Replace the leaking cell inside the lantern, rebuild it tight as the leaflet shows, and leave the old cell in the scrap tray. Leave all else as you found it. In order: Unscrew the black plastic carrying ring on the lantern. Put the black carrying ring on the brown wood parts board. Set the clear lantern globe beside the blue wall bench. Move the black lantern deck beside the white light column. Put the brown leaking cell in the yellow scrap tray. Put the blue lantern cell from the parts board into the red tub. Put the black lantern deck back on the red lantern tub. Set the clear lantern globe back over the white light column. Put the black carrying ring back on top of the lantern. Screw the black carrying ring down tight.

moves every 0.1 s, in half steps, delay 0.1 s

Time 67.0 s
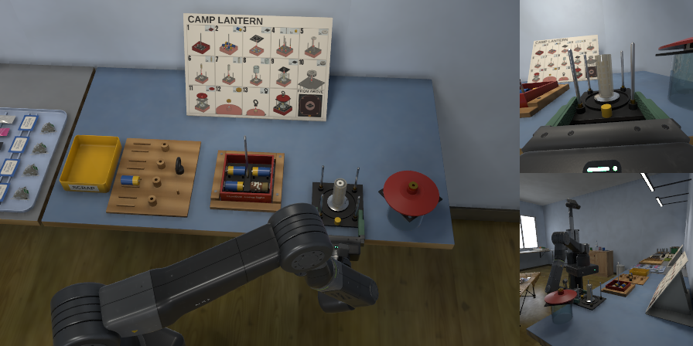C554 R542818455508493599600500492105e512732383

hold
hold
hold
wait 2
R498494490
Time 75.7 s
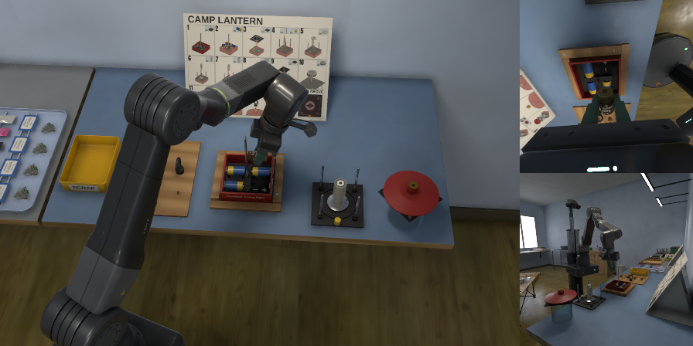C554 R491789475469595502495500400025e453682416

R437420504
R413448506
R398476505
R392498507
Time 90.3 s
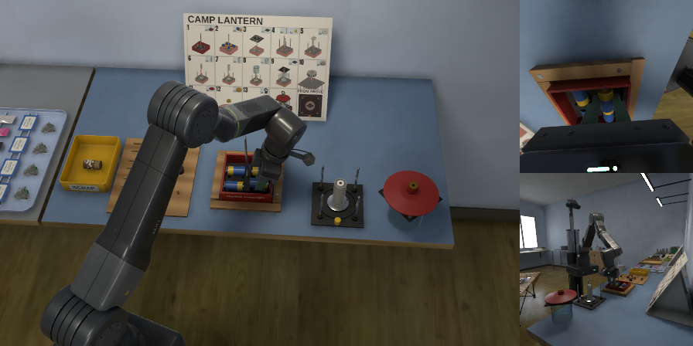C554 R491817474469595502494500400025e460696427

R498518499
R498510500
hold
hold
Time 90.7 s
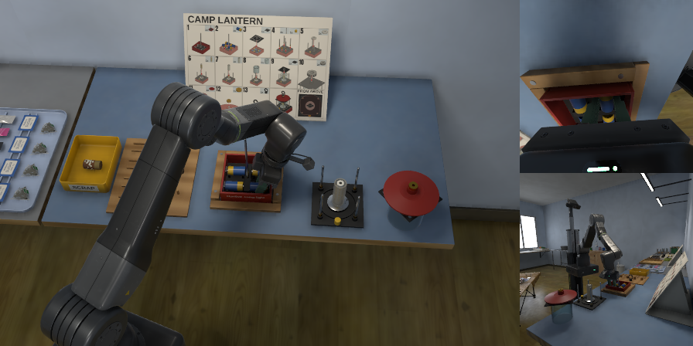C554 R491820474469595502494500400025e461699428

R500498498
hold
hold
hold
R500498498
hold
hold
hold
R500498498500500500513
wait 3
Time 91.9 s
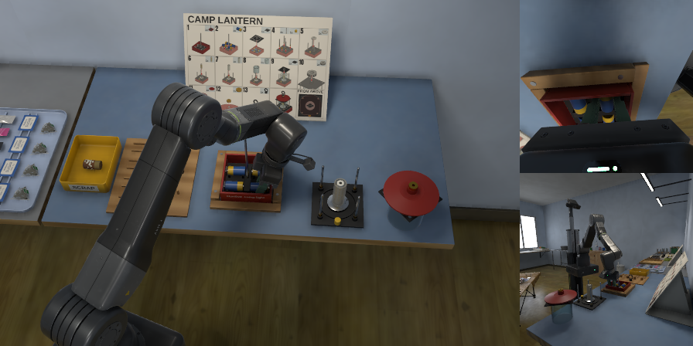C554 R491820474469595502494500400025e461699428

hold
hold
R498500500
hold
hold
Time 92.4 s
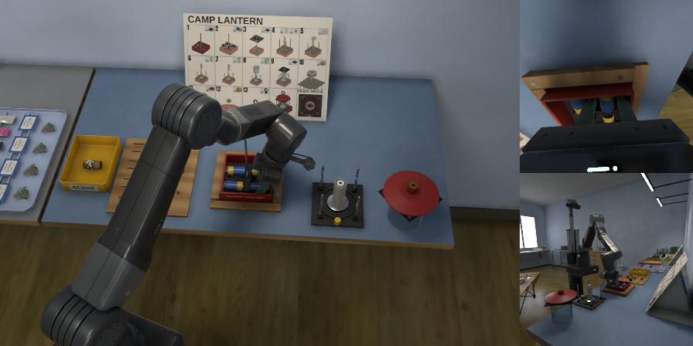C554 R491820474469595502494500400038e461699428

hold
R500472498
R499442496
R500414494
R502406485500500498500
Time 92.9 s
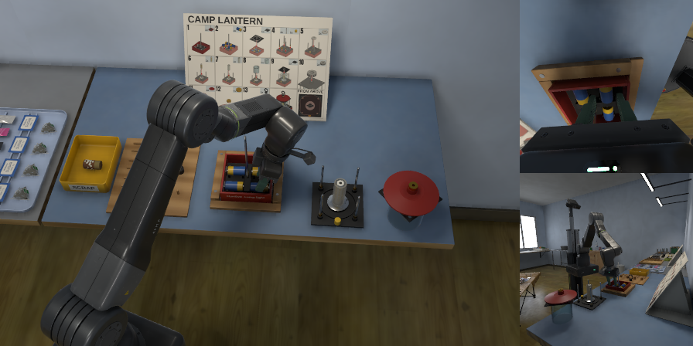C554 R491813474469595502494500400038e460695426

R513428453500500494500
R525462419499502490500
R532488401497510488500
R534500400497524488540
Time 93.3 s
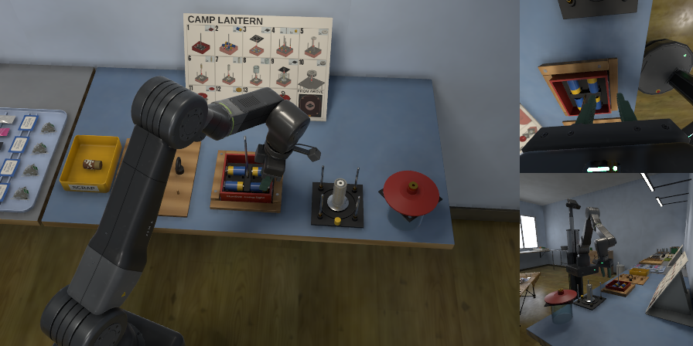C554 R494800465474596502493500400038e457684416

R535504411496548493540
R533502426498568499540
R529500443497580505540
R525498459496584509540
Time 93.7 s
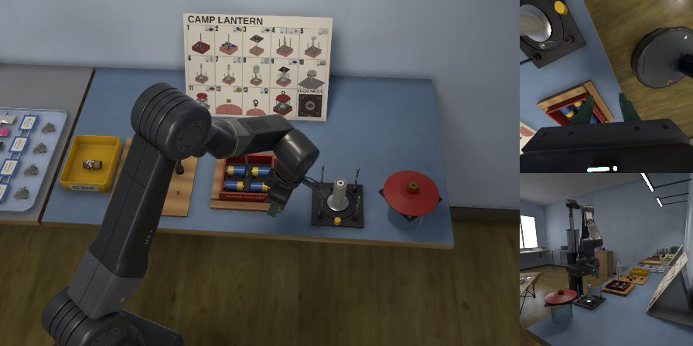C554 R503801444480598509455499411056e459677405

R521498470497586513540
R518498475498584517524
R519496477497584519500
R519496477498584523500
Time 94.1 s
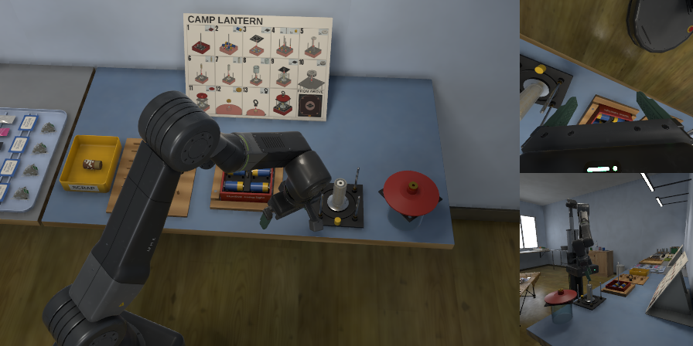C554 R507801439479596519415491449110e463676398

R519498477496582526500
R521500476497582528500
R519500479499582529500
R520500480500580531500
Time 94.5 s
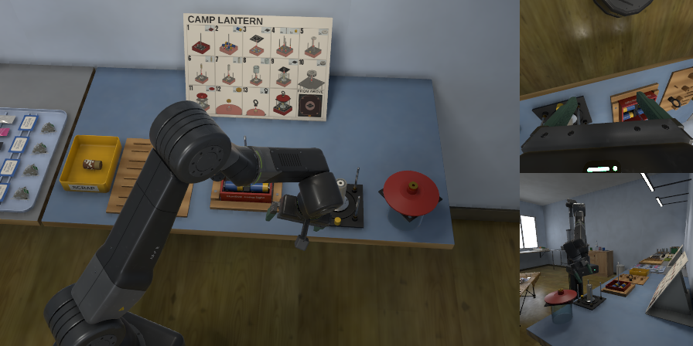C554 R512801433477592532406471515110e468676393

R520502482502578532500
R523506486505578534500
R524508488509578537500
R525510492512576538500
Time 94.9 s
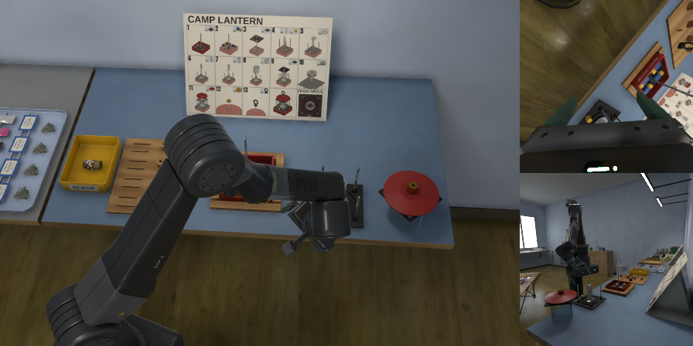C554 R517802430478585548440450562110e474677387

R523512494515574542500
R524514498520572545500
R527516499525568547500
R529518499527564549500
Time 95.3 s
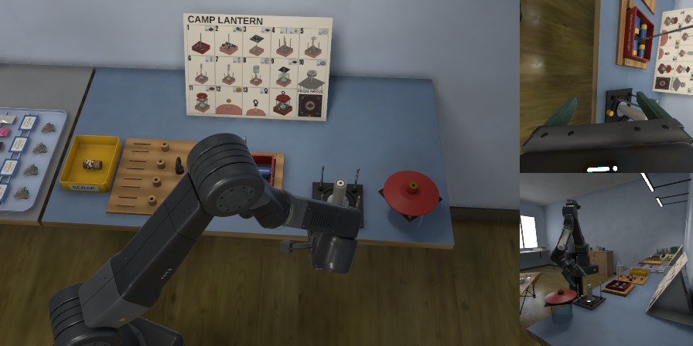C554 R523805429485572568499431572110e482682381

R527518501530560552500
R527518501533556556500
R527518501536550559500
R529516501537546563500
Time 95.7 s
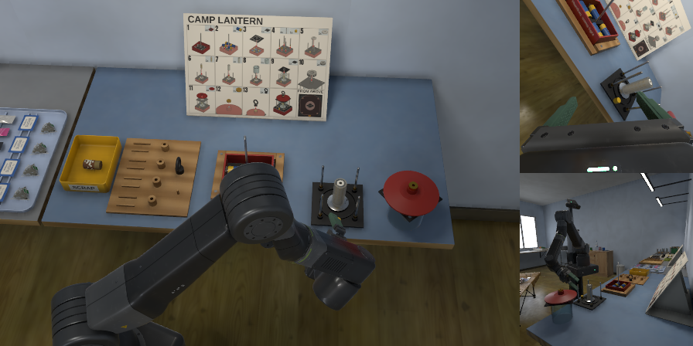C554 R530809430495550587555429544110e494692374

R527516499538540567500
R526516497540534568500
R526516497543526570500
R526516497542520568500
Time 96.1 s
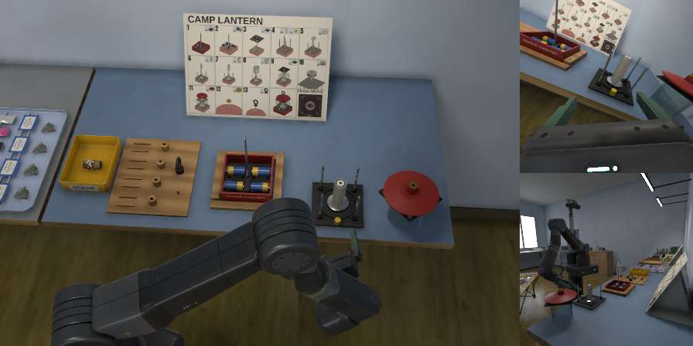C554 R536813430503523597592461506110e506707369

R520514497537514557500
R514508498527508543500
R506502499514504523500
R500500500506502507500
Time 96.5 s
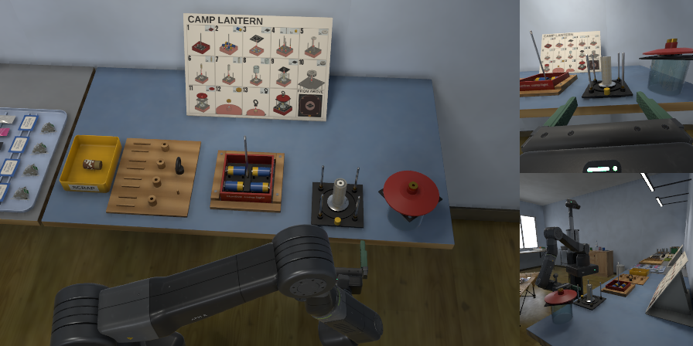C554 R540816430507502600600497493110e513723366

hold
hold
R498498499
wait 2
R496498499
hold
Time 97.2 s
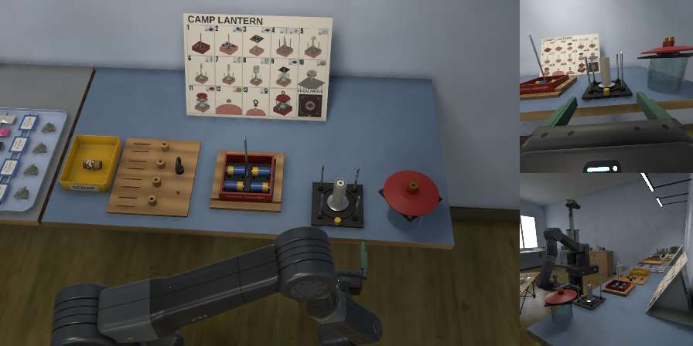C554 R541816430508500600600500492110e514724365

R498498500
hold
hold
R499502521
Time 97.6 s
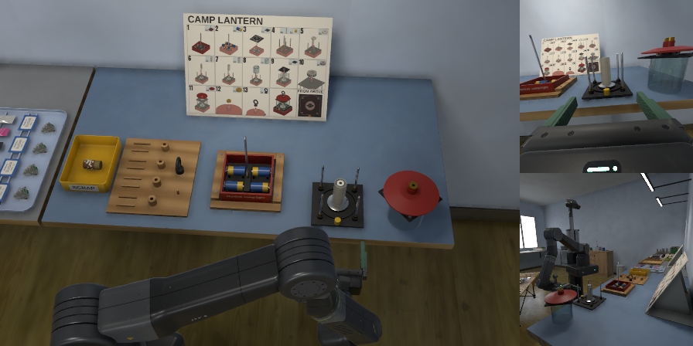C554 R540816430508500600600500492110e514724365

R501504543
R502506557
R504506557
R503502551
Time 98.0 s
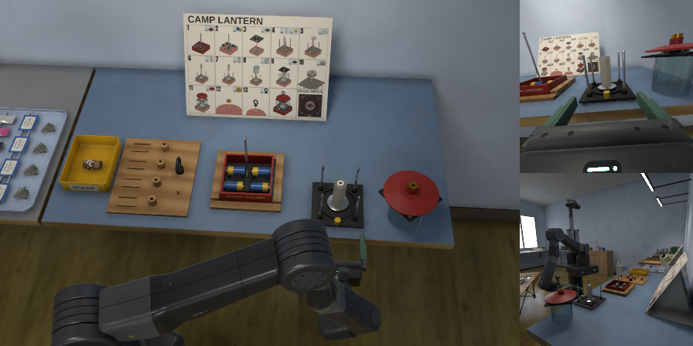C554 R541817436508500600600500492110e513726371

R501500543
R502500539
R502500539
R501500537
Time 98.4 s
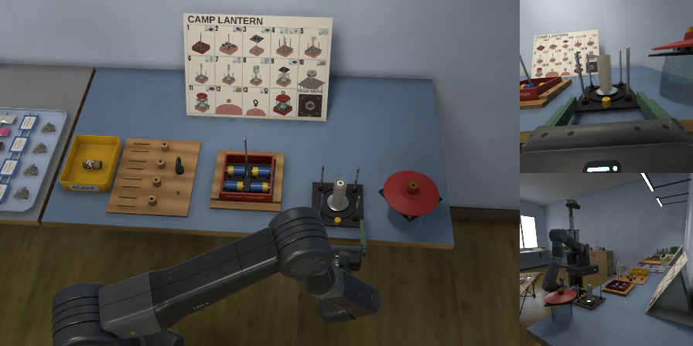C554 R542818448507500600600500493110e512727378

R500500533
R499502521
R498504509
hold
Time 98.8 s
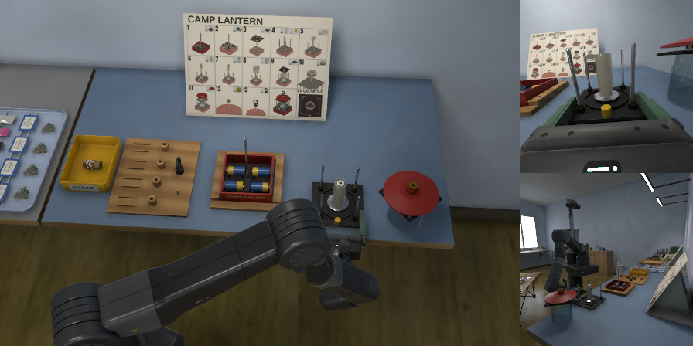C554 R542818454508500600600500492110e511729383

R498500499
R498498499500500500486
hold
hold
hold
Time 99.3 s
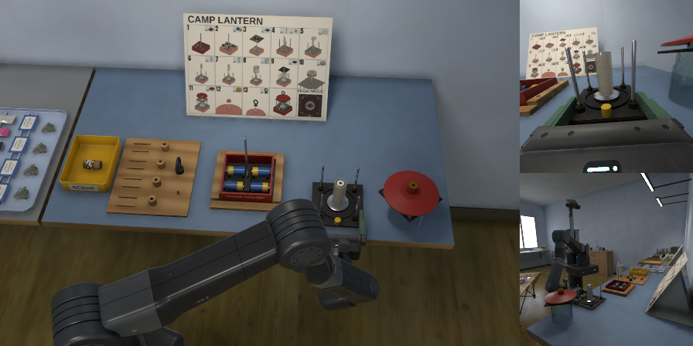C554 R542819455508500600600500492110e511729383

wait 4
R498494499
R498490499
R500484500
R498480500
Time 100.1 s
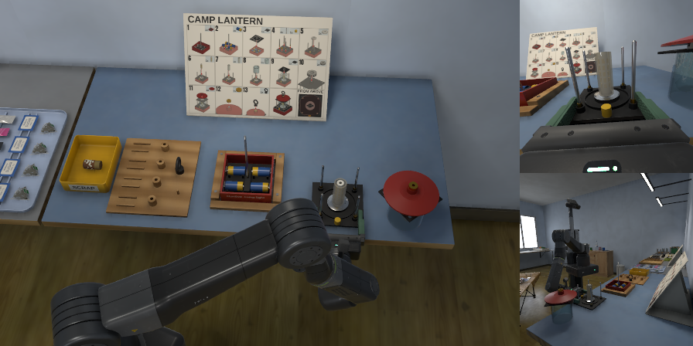C554 R542818455508500600600500492105e511728383

R498472499
R498458499
R498442499
R498430500
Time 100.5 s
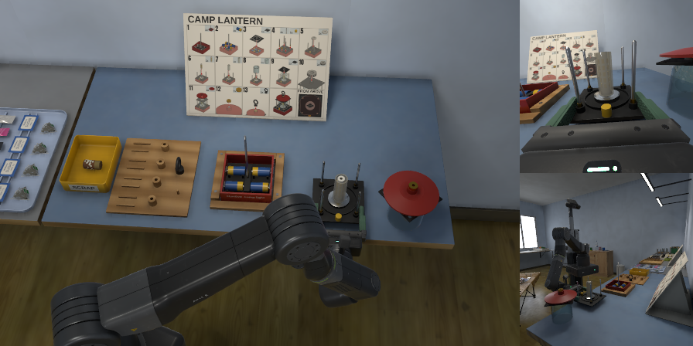C554 R542813455508500600600500492105e510723382

R498422500
R498418499
R498416499
R496416499
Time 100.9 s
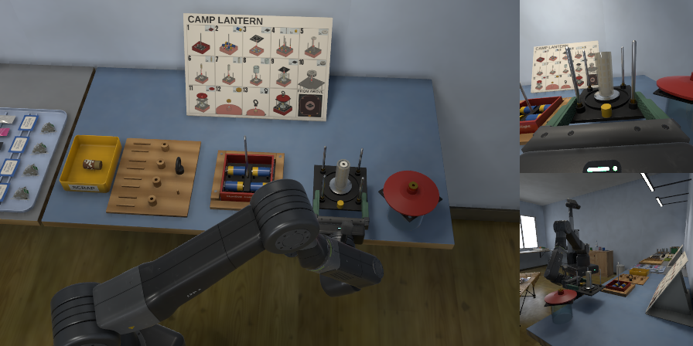C554 R542798455508500600600500492104e504710381

R492416502
R486418503
R473424507
R460430512502498500500
